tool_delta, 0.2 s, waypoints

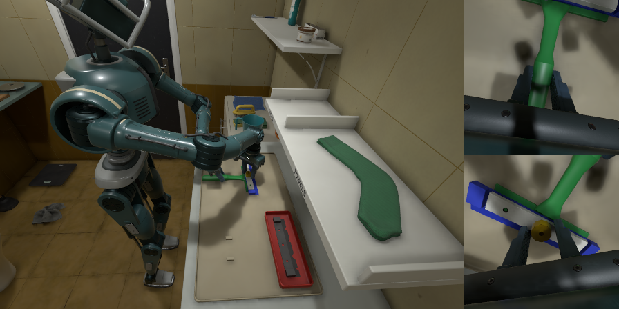R 111 667 688, 0 100 0, -75 0 67, 37. L -9 680 675, 41 91 5, 10 1 -100, 26. Base. Camera 704, 3 63 77, 100 -5 0

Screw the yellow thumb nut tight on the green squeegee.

R500500500500500501463 L500500500500500500474
